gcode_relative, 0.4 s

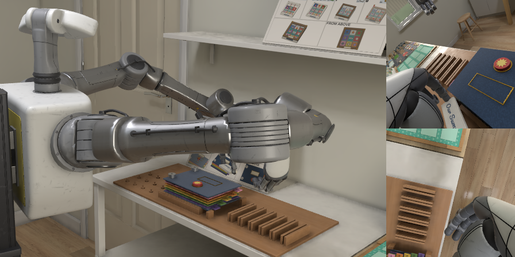R 546 -251 245, 20 88 -44, -9 -43 -90, 40, tips 14 23 134, 25 78 136, 7 79 135, -11 79 131. L 710 114 114, 1 0 -100, 18 98 0, 51, tips 11 -5 134, 16 -96 135, 7 -48 68, -11 -47 60. Base. Camera -328 -1236 697, 53 81 -26, 84 -54 3

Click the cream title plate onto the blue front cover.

T1 G91 G1 X-0.3 Y-0.1 Z0.1 A0.0 B0.0 C0.0 S40.1
T2 G91 G1 X-29.7 Y-5.6 Z-2.0 A0.1 B0.2 C-34.7 S35.9
